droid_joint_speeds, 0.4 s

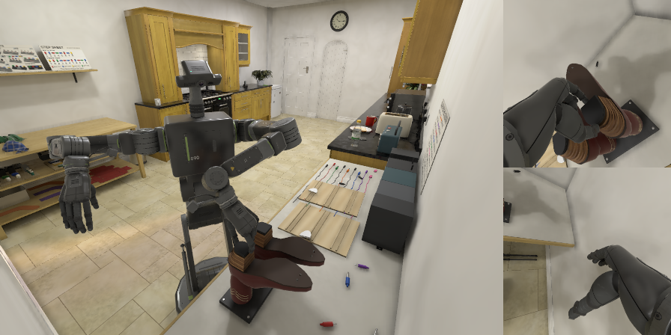R joints 99 108 -81 136 -97 71 -150, 299 -399 326, 0 0 -100, 100 1 0, 96, tips 15 -12 123, 21 106 124, 4 106 125, -13 107 122, -28 104 102. L joints 104 9 -109 88 70 -90 106, 514 30 255, -4 10 -99, -88 -47 -1, 29, tips 15 -16 124, 15 -75 125, 6 -45 62, -10 -42 56, -22 -42 51. Torso joints 395. Base. Camera 1022 -129 778, -84 31 -44, 35 94 0

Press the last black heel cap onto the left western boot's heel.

[0.00, 0.00, 0.00, 0.00, 0.00, 0.00, 0.00, 0.00, 0.000, 0.000, 0.000, 0.000, 0.000, 0.000, 0.000, 0.000, 0.000, 0.000, 0.000, 0.000, 0.000, 0.000, 0.000, -0.01, 0.00, 0.00, -0.01, -0.01, 0.01, 0.00, 0.87, 0.006, -0.052, -0.016, 0.007, 0.053, -0.022, 0.000, 0.003, 0.002, 0.000, -0.003, 0.002, 0.000, 0.000, 0.000, 0.000, 0.000, 0.000, 0.000]
